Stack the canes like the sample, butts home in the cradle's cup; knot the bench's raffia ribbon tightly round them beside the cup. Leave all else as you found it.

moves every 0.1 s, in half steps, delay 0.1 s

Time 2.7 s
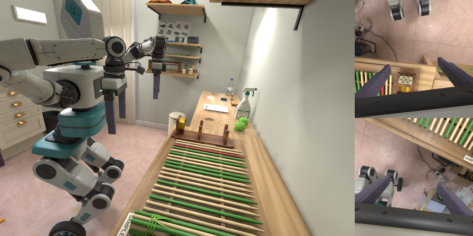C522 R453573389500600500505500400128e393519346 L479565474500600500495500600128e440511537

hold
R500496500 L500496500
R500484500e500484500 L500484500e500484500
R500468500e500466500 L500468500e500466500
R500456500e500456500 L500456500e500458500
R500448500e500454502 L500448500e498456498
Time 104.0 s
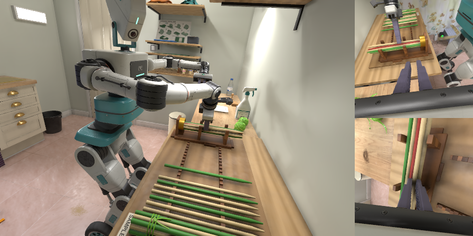C522 R549598450512587548483550415011e487535365 L544568514482558420403500522016e486528593

hold
hold
hold
R498500500500500500506
hold
hold
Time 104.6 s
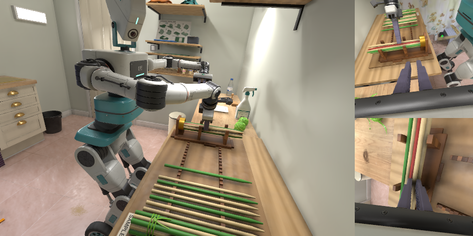C522 R549598449513587548483550415011e487535365 L544568514482558420403500522016e486528593

hold
hold
hold
R502498500
R498486494500500502500
R492472486500498502497
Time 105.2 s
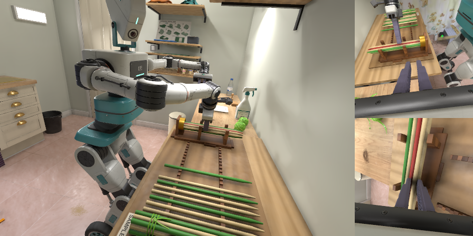C522 R549598450513587548483550415017e487535365 L544568514482558420403500522016e486528593

R491474460496500502500
R492482434488500504500
R487492416482500507500
R479502411480500507500
R469514411480500507500
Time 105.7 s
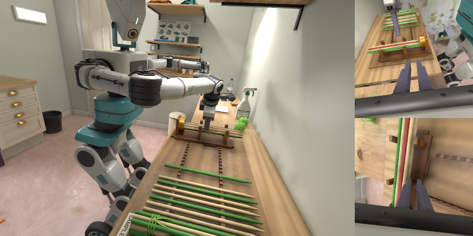C522 R547592436510590541481543412014e483530359 L544568514482558420403500522016e486528593

R463524411480500505500
R461526413480500505500e463488465
R459526415480500505500e467484471
R459526415480500507500e465492471
R459526413480500507500
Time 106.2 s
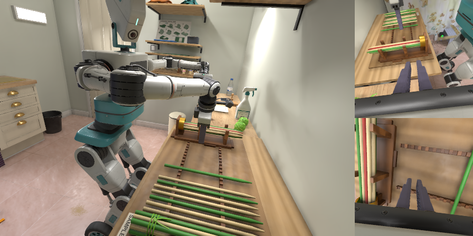C522 R537598411506597524480525405014e473527350 L544568514481558420403500522016e486529593

R461526413478500505500
R461526415480500505500
R462526419480500505500
R464524423482500505500
R477514451488500504500
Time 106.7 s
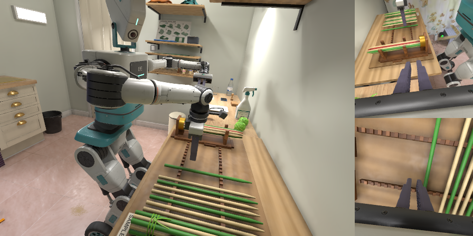C522 R526605388502600505479506402014e463528342 L544568514482558420403500522016e486529593

R491506482
hold
hold
R526504495
R550510490
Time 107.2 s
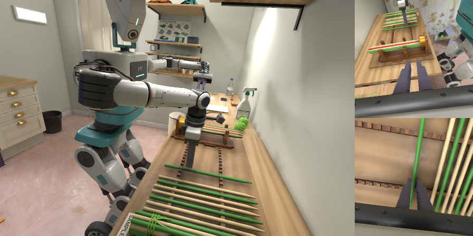C522 R523607381500600500479500402014e461528341 L544568514482558420403500522016e486529593

R552516490
R542520491
R526524493e516504512
R510524498
R502516500
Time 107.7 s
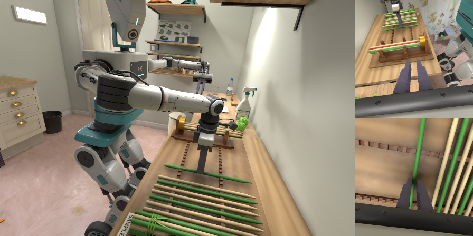C522 R535612379499600500479500402014e469530346 L544567514482558420403500522016e486529593

hold
hold
R500498500500500498495
hold
R500500500
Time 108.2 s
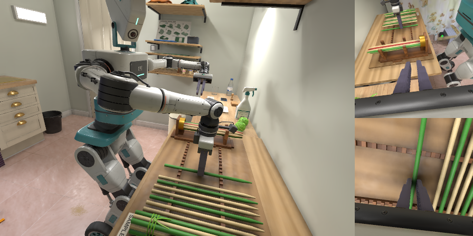C522 R535614379500600500479500402014e469531346 L544568514482558420403500522016e486528593

hold
R500496500
R500476502
R504454510500500500497
R515444534502500500500
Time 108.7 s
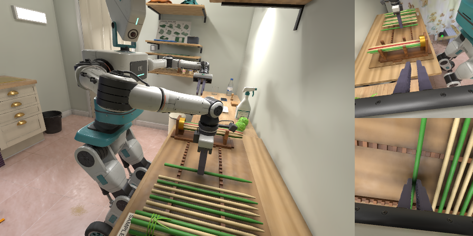C522 R535612379500600500479500402011e469530346 L544568514482558420403500522016e486528593

R528446559504500500500
R532456577510500498500
R533464587518500495500
R531470589520500495500
R533472591522500495500e527496527
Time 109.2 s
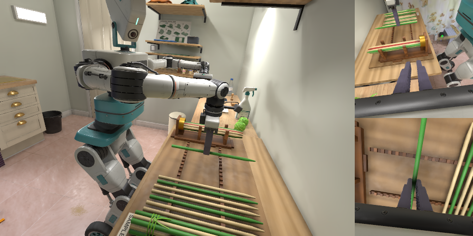C522 R542599396502600508479508403011e476526352 L544568514482558420403500522016e486528593

R533472593522500495500
R533472591522500495500
R533474591522500495500
R531476591522500493500
R529482593524500491500
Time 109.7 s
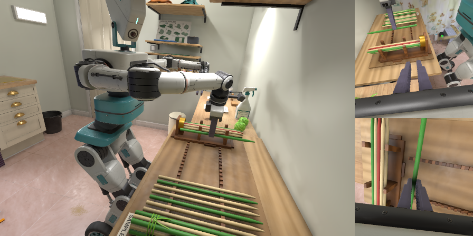C522 R550591421506596528479529406011e484526361 L544568514482558420403500522016e486528593

R527488593526500491500
R522502579522500491500
R516514560518502491500
R507512534e502512502
R502504510504500498500e500500498
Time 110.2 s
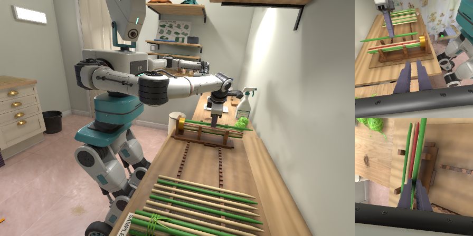C522 R557590444513587547482548414011e488532367 L544568514482558420403500522016e486528593

hold
hold
R500516498
R500534498
R500538498
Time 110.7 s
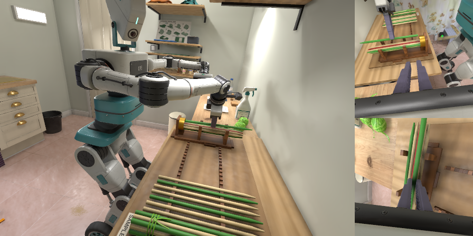C522 R557591445513587548482550415011e488533367 L544568514482558420403500522016e486528593

R498528498
R496516500
R490506502
R480500505
R470498507
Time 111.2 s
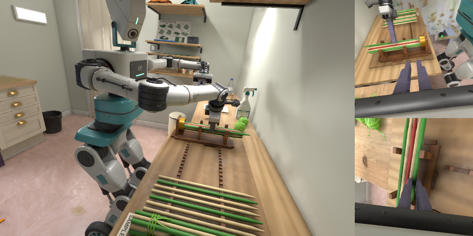C522 R556598445513586548482550415011e488536366 L544568514482558420403500522016e486528593

R464500507
R466500507
R480500505
hold
hold
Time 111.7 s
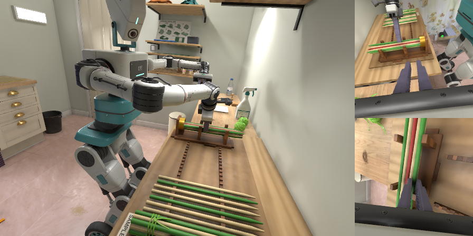C522 R549598447514586548482550415011e485535362 L544568514482558420403500522016e486528593

R494500502
R500500500500500500500
hold
hold
hold
R498500500500500500506
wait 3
R500498500
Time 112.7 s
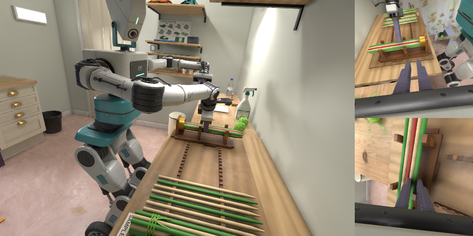C522 R549598447514586548482550415017e485536362 L544568514482558420403500522016e486528593

R498486494
R492472484500498502497
R491470458492498506500
R494480430484500508500
R487494414482500509500
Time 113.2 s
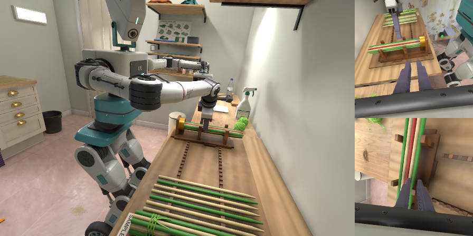C522 R547593442513588546482548414017e483533360 L544568514482558420403500522016e486528593

R475508409482498507500
R467516407482500507500
R463520407482500505500
R463520409484500504500e459490463
R461522409484500504500e461490467
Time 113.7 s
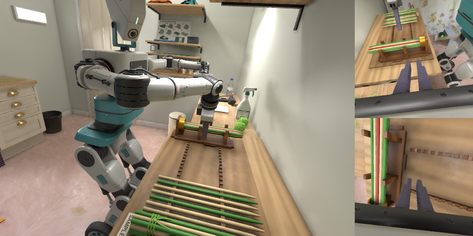C522 R541595417507595531480532407014e475530351 L544568514482557420403500522016e486528593

R461522409484500504500
R461522407484500504500
R463522407484500504500
R463520409482500505500
R461520409482500505500
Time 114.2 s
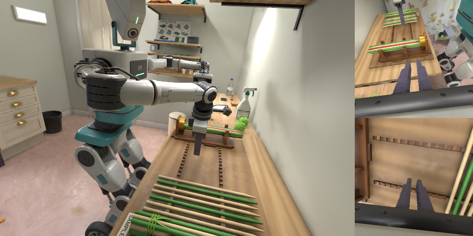C522 R530601391504598517479517404014e463529342 L544568514482557420403500522016e486528593

R461520409484500504500
R463522411484500504500
R465520417484500502500e464498485
R478512447490500502500e476494491
R491504480
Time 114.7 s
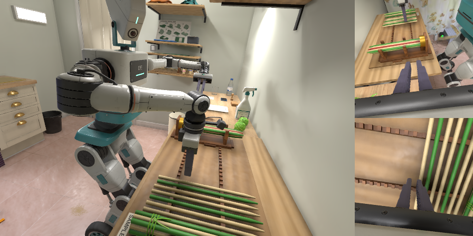C522 R520607366501600501479502402014e451530336 L544568514482558420403500522016e486528593

hold
hold
hold
hold
R526506495
R550512490
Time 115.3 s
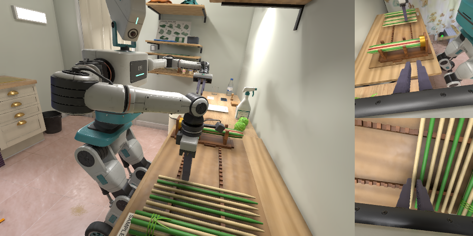C522 R519607364500600500479500402014e450529336 L544568514482558420403500522016e486528593

R554516490
R542518491
R524522493
R510524498
R502516500
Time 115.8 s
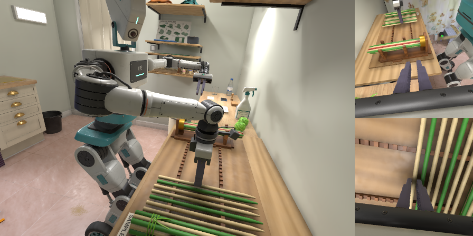C522 R530612362500600500479500402014e459532340 L544568514482558420403500522016e486528593

hold
hold
R498500498500500500495
hold
hold
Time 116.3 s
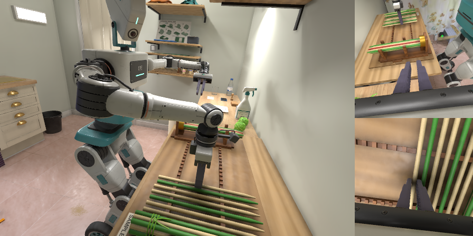C522 R530614362500600500479500402014e460532340 L544568514482558420403500522016e486528593

R500500500
hold
hold
R500496500500500500497
R502476504
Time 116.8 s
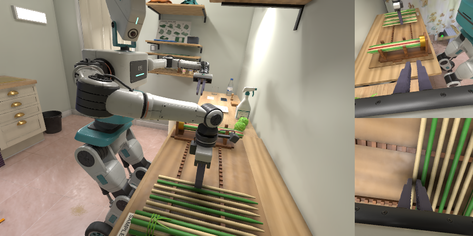C522 R530614362500600500479500402011e460532340 L544568514482558420403500522016e486528593

R506452512
R517442538
R528446565504500500500
R535458587510500498500
R535470595514500496500e539486527
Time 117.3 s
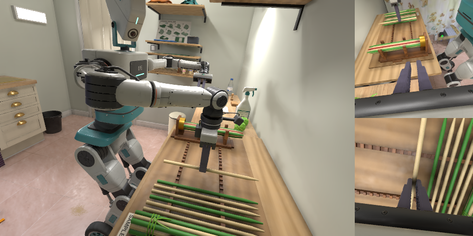C522 R534602370500600501479501402011e464529342 L544568514482558420403500522016e486528593

R533476597516500496500
R531478597518500497500
R531480599518500495500
R533480599518500495500
R533480599518500495500
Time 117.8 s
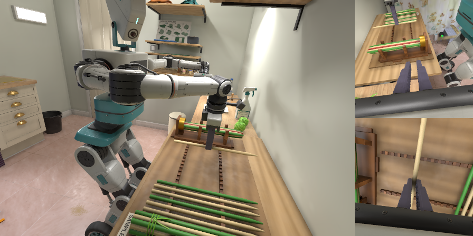C522 R544595400504598518479518404011e474527350 L544568514482558420403500522016e486528593

R533478599518500495500
R531478599518500495500
R531480597518498495500e531498539
R531484599518498495500
R529488599520500493500
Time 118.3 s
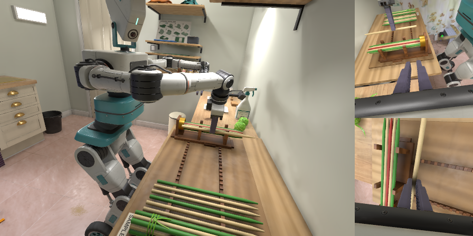C522 R552589427507594534481535408011e484528361 L544568514482558420403500522016e486529593

R525494601520500491500
R523502597520498491500
R520516581514500496500
R514528560506500498500
R507520532
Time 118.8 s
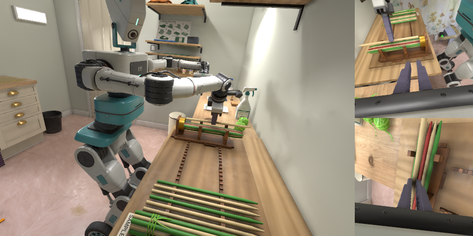C522 R559590453511587548483549415011e492533373 L544568514482558420403500522016e486529593

R502506508502500498500
hold
hold
R500512500
R500522500
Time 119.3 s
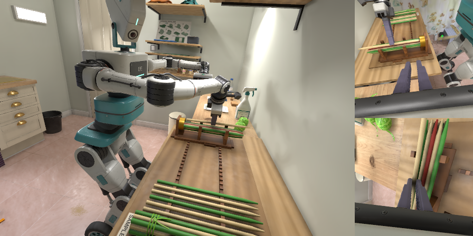C522 R559592455512587549484550415011e493534375 L544568514482558420403500522016e486529593

R496518500
R492506502
R478502505
R466502507
R462500507
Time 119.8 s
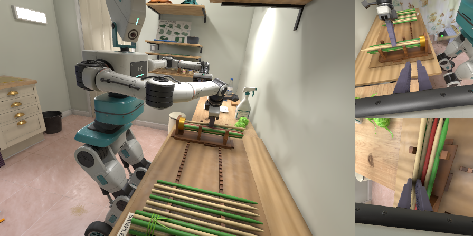C522 R556595456512586549484550415011e492536374 L544568514482558420403500522016e486529593

R464500505
R478502503
R492502500
hold
hold
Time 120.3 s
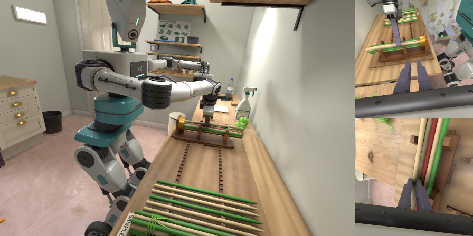C522 R551595457513586549484550415011e490535370 L544568514482558420403500522016e486529593

R500500500500500500500
hold
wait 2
R500500500500500500506
hold
hold
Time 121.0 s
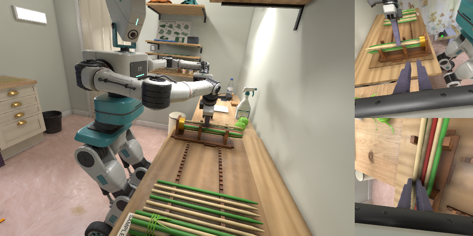C522 R551595457513586549484551415011e490535370 L544568514482558420403500522016e486529593

hold
R498498494498500502500
R494484486498498504500
R491476470498498502497
R490478444494500502500
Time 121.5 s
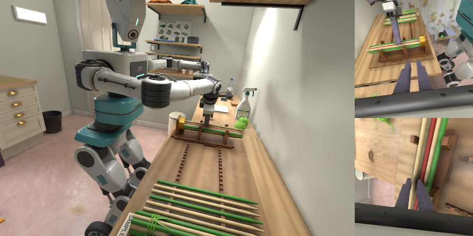C522 R550593456512587549483550415017e490534369 L544568514482558420403500522016e486529593

R490486420490502504500
R487490406488502506500
R483496402486500506500
R475506405486500504500
R469516407486500504500
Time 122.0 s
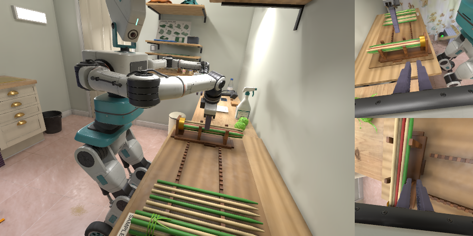C522 R546589432509591539481540411014e483531359 L544568514482557420403500522016e486529593

R465520407484500504500e459490459
R465520409484500504500e457488461
R465520409486500502500
R465522407486500504500
R463522407486500504500
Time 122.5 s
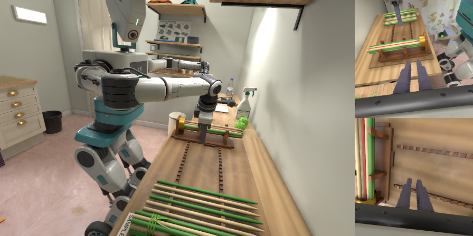C522 R537595406507596527480528406014e471529347 L544568514482557420403500522016e486529593

R463522409486500504500
R463522409486500504500
R465522409486500504500
R465522409486500502500e455500477
R465520409486500502500e453494479
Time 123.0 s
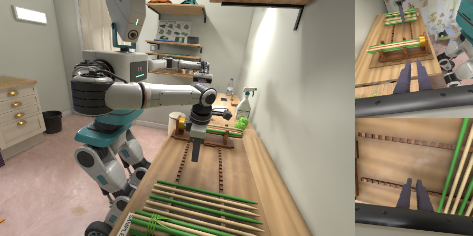C522 R528600382503599515479516404014e458531339 L544568514482557420403500522016e486529593

R463520409486500504500
R465520409486500504500
R467520411486500502500
R472518427488500502500
R485508462
